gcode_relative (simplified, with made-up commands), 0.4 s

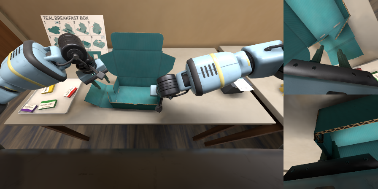R 512 -98 37, 46 -3 -89, 5 100 -1, 9. L 526 199 111, 16 -10 -98, -59 79 -18, 44. Base. Head 0 55. Camera 199 0 481, 57 0 -82, 0 -100 0

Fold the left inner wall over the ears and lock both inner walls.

T1 G91 G1 X0.0 Y0.0 Z0.0 A0.0 B0.0 C0.0 S0.1
T2 G91 G1 X3.2 Y7.7 Z-14.7 A-5.2 B7.8 C13.3 S44.4
